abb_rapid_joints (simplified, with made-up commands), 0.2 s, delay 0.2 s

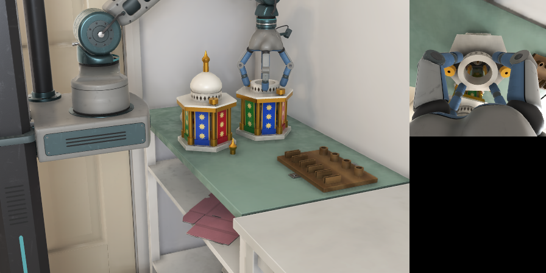R joints -79 80 46 65 0 68 115, 586 151 924, 0 0 -100, -45 -89 0, 89, tips 0 -54 158, 54 0 158, 0 54 158, -54 0 157. Torso joints 592. Base. Camera -173 -1286 1304, 34 88 -33, 93 -37 -1
MoveAbsJ [-79.0,80.3,46.5,65.1,0.3,68.4,114.9], v10, fine, tool0;
g_MoveTo 89.3;
Set_thumb [0.0,-54.3,157.6];
Set_index [54.0,0.0,157.8];
Set_middle [0.0,54.0,157.6];
Set_ring [-54.1,0.0,157.3];
Set_torso [591.6];
Set_base [0.0,0.0,0.0];

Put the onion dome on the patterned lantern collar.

MoveAbsJ [-78.1,79.5,44.4,64.7,0.3,70.9,114.9], v50, fine, tool0;
g_MoveTo 103.2;
Set_thumb [0.0,-61.5,156.9];
Set_index [61.3,0.0,157.5];
Set_middle [0.0,61.9,157.2];
Set_ring [-61.8,0.0,157.2];
Set_base [0.1,0.0,0.0];
